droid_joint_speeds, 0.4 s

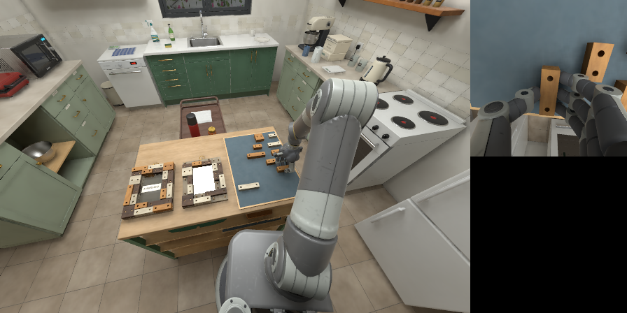R joints 12 38 -1 106 -13 44 -38, 568 -114 47, -4 -1 -100, 96 28 -5, 24, tips 0 -24 176, 30 24 179, 0 23 178, -30 22 179. Torso joints 832. Base. Camera 17 160 815, 63 3 -78, 4 -100 0

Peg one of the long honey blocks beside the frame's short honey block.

[-0.17, -0.21, 0.01, 0.03, -0.05, 0.21, 0.12, 0.94, 0.000, 0.000, 0.000, 0.000, -0.003, -0.003, 0.000, -0.003, -0.001, 0.000, 0.000, 0.000, 0.000, 0.000, 0.000, 0.000]
